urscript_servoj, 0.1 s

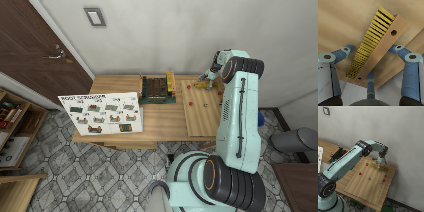R joints 16 65 54 2 55 -20, 633 -191 30, 0 -1 -100, 100 4 0, 90, tips 0 -53 147, 46 27 147, -46 26 147. Torso joints 308. Base. Head 0 62. Camera 34 210 741, 47 0 -88, 0 -100 0
servoj([0.2848, 1.1410, 0.9382, 0.0277, 0.9663, -0.3431])
rq_move(93)
set_thumb([0.000, -0.053, 0.147])
set_index([0.046, 0.027, 0.147])
set_middle([-0.046, 0.026, 0.147])
set_torso([0.308])
set_base([0.000, 0.000, 0.0000])
set_head([0.0010, 1.0823])

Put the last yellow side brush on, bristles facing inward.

servoj([0.2849, 1.1403, 0.9398, 0.0277, 0.9650, -0.3433])
rq_move(105)
set_thumb([0.000, -0.048, 0.147])
set_index([0.042, 0.024, 0.147])
set_middle([-0.041, 0.024, 0.147])
